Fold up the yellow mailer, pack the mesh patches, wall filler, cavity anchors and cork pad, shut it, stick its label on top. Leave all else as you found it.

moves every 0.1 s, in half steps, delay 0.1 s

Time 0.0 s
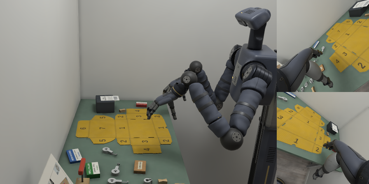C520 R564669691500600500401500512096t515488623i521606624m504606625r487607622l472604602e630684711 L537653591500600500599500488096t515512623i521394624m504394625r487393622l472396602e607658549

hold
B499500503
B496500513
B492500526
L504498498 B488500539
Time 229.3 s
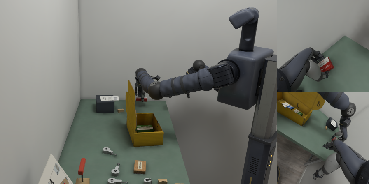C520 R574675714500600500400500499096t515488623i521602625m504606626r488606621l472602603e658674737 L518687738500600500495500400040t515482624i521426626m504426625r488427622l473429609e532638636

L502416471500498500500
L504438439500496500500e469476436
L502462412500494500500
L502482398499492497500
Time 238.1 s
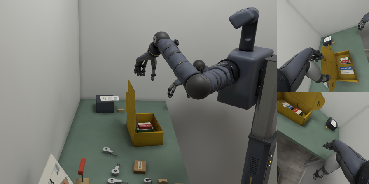C520 R574675714500600500400500499096t515488623i521602625m504606626r488606621l472602603e658673737 L518612618499600500558500419063t515492624i521415626m504414625r487413622l472411609e562595533

L492484413500462500500
L491496415498462499500
L491510415498462499500e578492480
L491524415500462500500e579500482
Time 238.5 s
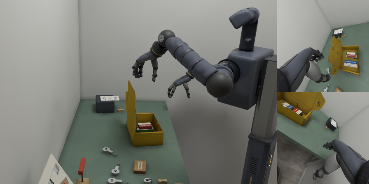C520 R574675714500600500400500499096t515488623i521602625m504606626r488606621l472602603e658673737 L516609600500600500579500439063t515492624i521415626m504414625r487413622l472411609e580590527

L491544415500462500500
L493562419499464502500
L493580430497470501500
L495592443498476499500
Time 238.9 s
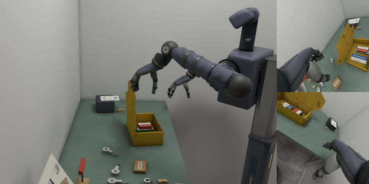C520 R574675714500600500400500499096t515488623i521602625m504606626r488606621l472602603e658673737 L515620582499600500593501462063t515492624i521415626m504414625r487413622l472411609e596590524

L494600452500478500500
L495602455499480502500
L497602456499480502500e519512500
L497602456500480500500e508516498
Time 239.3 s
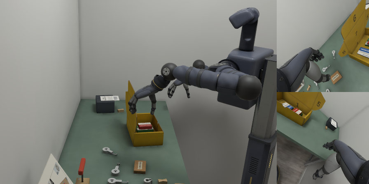C520 R574675714500600500400500499096t515488623i521602625m504606626r488606621l472602603e658673737 L513642571500600500597500477063t515492624i521415626m504414625r487413622l472411609e605591524

L496602457500482500500e502518497
L496602457499482502500e494522499
L497602463499484502500e493530496
L497598470500486500500e486540496
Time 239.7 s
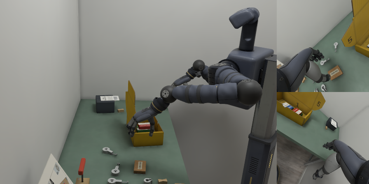C520 R574675714500600500400500499096t515488623i521602625m504606626r488606621l472602603e658673737 L513664562500600500600500491063t515492624i521415626m504414625r487413622l472411609e606595523

L499582483498492499500
L500560496
L502530501
hold
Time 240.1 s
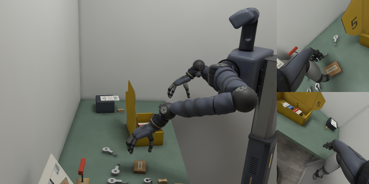C520 R574675714500600500400500499096t515488623i521602625m504606626r488606621l472602603e658674737 L512680559500600500600500496063t515492624i521415626m504414625r487413622l472411609e603602522

hold
L500500500
hold
hold
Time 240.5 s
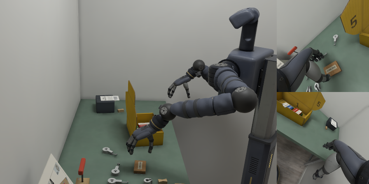C520 R574675714500600500400500499096t515488623i521602625m504606626r488606621l472602603e658674737 L512680559500600499600500496063t515492624i521415626m504414625r487413622l472411609e603602522

hold
hold
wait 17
L500518500
L500538500
